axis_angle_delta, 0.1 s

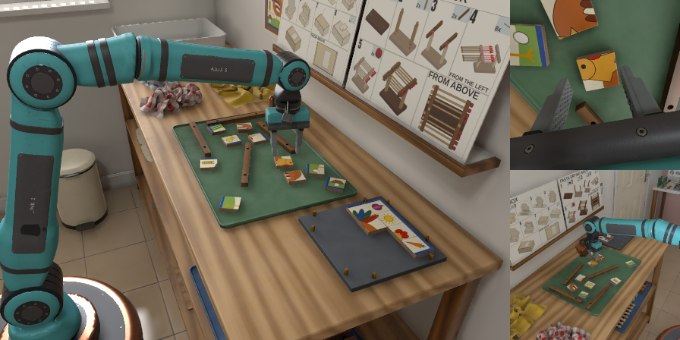R 749 -193 57, 0 0 -100, -87 49 0, 56. Camera 70 -945 646, 51 67 -55, 80 -61 0

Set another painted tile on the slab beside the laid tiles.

position: 0.0 0.7 -0.9; rotation: -0.04 0.13 -0.99 0.4
